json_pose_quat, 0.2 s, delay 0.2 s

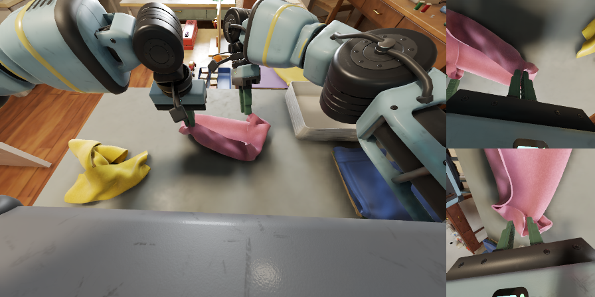R 549 -57 87, -54 -15 -83, 80 23 -56, 26. L 475 105 108, 8 -1 -100, -2 100 -2, 4. Base. Camera 203 2 428, 51 2 -86, 4 -100 0
{"right": {"position": [0.549, -0.057, 0.087], "rotation": [0.178, -0.576, -0.764, 0.230], "gripper": 0.026}, "left": {"position": [0.475, 0.105, 0.108], "rotation": [0.040, -0.010, 0.999, -0.008], "gripper": 0.004}, "base": [0.000, 0.000, 0.000]}

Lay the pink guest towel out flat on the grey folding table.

{"right": {"position": [0.551, -0.055, 0.082], "rotation": [0.187, -0.592, -0.748, 0.234]}, "left": {"position": [0.475, 0.106, 0.108], "rotation": [0.040, -0.012, 0.999, -0.008], "gripper": 0.000}}
